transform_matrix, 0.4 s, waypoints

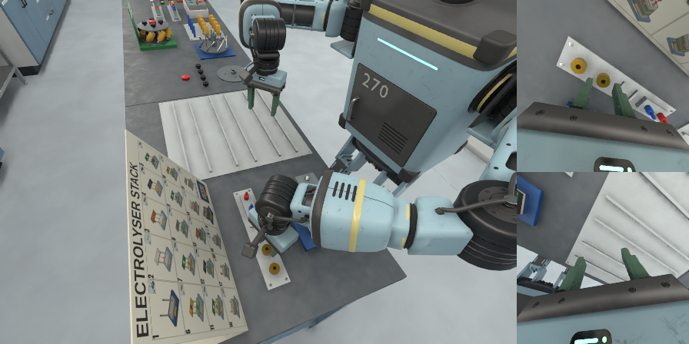R 381 -198 184, 1 1 -100, 60 -80 0, 65. L 544 144 42, 0 0 -100, 22 -98 0, 36. Base. Camera 713 333 619, -35 -54 -76, -88 48 6
right matrix: 0.802 0.598 0.011 0.381 0.597 -0.802 0.010 -0.198 0.014 -0.002 -1.000 0.184; gripper: 0.065
left matrix: 0.976 0.216 -0.002 0.544 0.216 -0.976 -0.002 0.144 -0.002 0.002 -1.000 0.042; gripper: 0.036
base: 0.000 0.000 0.000

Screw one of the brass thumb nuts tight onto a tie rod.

right matrix: 0.802 0.598 0.010 0.381 0.598 -0.802 0.010 -0.198 0.014 -0.002 -1.000 0.184
left matrix: 0.993 0.115 0.004 0.546 0.115 -0.993 -0.004 0.144 0.003 0.004 -1.000 0.021
